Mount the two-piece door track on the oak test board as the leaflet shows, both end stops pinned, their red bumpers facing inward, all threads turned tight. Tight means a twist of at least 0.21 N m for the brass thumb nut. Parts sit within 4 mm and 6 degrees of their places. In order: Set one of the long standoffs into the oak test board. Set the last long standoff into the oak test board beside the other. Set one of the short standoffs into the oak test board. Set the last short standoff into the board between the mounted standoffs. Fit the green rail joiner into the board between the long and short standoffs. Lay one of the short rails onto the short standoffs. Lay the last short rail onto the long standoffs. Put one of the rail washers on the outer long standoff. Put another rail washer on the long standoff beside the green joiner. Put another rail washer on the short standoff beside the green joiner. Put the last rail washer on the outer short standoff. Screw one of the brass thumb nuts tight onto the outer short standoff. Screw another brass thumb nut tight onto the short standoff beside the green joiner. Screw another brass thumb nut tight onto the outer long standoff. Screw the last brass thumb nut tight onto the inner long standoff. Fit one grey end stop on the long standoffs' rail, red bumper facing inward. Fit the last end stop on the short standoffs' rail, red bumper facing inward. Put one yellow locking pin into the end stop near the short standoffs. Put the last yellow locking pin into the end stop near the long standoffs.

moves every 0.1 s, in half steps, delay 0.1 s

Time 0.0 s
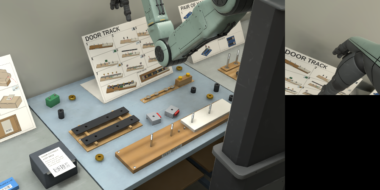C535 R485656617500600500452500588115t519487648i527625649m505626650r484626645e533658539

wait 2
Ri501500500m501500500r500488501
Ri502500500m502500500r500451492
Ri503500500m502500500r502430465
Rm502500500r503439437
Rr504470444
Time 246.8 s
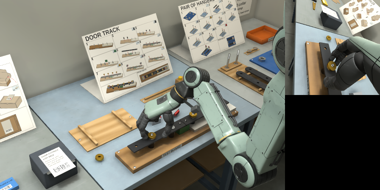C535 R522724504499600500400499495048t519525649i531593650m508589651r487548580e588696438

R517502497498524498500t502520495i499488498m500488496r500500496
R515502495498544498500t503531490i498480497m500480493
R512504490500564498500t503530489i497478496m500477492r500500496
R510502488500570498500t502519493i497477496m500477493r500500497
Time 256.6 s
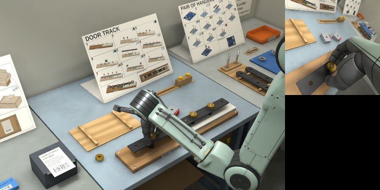C535 R517724501500600500542500591044t517528648i530592650m510591650r487548578e580695434

Rm499495500r500500501
hold
Rt501500500i500501500m499500500
Rt502504500i500499500m500499500
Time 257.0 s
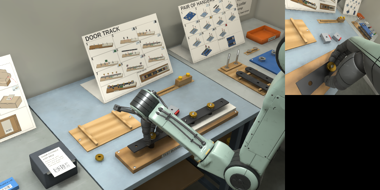C535 R517724501500600500542500591041t518527648i530588650m508586650r487548580e580695434

R503502507t501503500
R505500515t501499500i500499500m500501500
R504500513500484500500t500495500m500503500
R503500507500464500500
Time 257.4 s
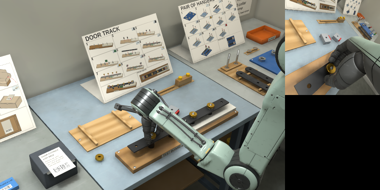C535 R518724503500600500537500593041t519527648i530588650m508587650r487548580e581695434

R502500500500446500500t500496500
R502500498502432500500
R502500498502426500500
R502500500500430502500
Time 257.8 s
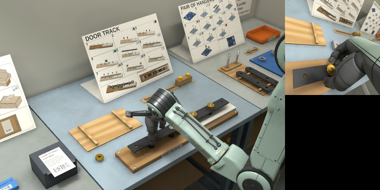C535 R518724503501600500490500600046t519524648i530588650m508589650r487548580e592696428

R502500500500434502500
R502500500502436502500
R500498500502440502500
R500500500500442500500
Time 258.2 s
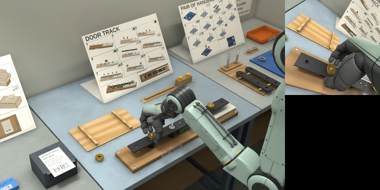C535 R518724503500600500444500583046t519523648i530588650m508589650r487548580e596696424

R500500502500440500500
R502500502500438502500
R502500500500438502500
R500500500500438500500
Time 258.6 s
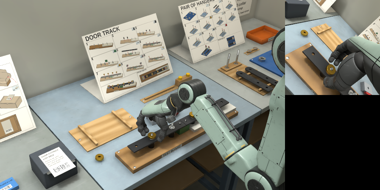C535 R518724504500600500413500549046t519523648i530588650m508589650r487548580e594696426

R500500502500440500500
R500500502498458500500
hold
hold
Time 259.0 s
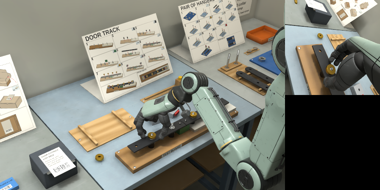C535 R518724504500600500402500520046t519523648i530588650m508589650r487548580e590696433

hold
Rt500501500m500499500
Rt500505500i500496500m500496500
Rm500495500
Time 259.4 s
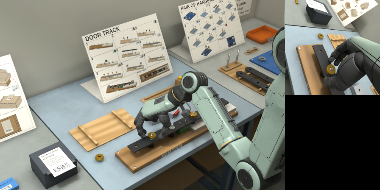C535 R518724504500600500402500521044t519525648i530587650m508587650r487548580e590696433

Rt500505500i500496500m500495500
Rt500504500i500496500m500495500
Rt500503500i500496500m500495500
Rt500503500i500496500m500495500
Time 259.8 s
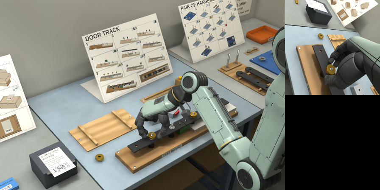C535 R518724504500600500402500521032t519530649i530582650m508581650r487548580e590696433

Rt500504500i500496500m500495500
Rt500504500i500496500m500495500
Rt500504500i500496500m500495500
Rt500504500i500496500m499500500
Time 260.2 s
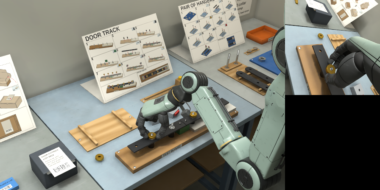C535 R518724504500600500402500521023t519534649i531577650m508576650r487548580e590696433

Rt500503499i500499500m500498499
Rt502518495i499492498m500491496r500501498
Rt503527491i498488496m500486494r500500496
hold
R502502498500512500500t502526491i498486495m499486494r500500496
R507502497500528500500m499486495r500500497
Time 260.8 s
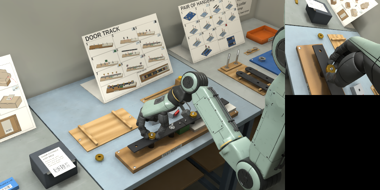C535 R518724504500600499403500524020t519537648i530576650m508575649r487548575e590696432

R509504496500544498500t503527490m499485494r500500497
R511506494500558498500t505530488i498484494m499482492r500501497
R512506492500564500500t508534486i497482493m499479490r500501497
R510506492500564498500m498476490r500501497
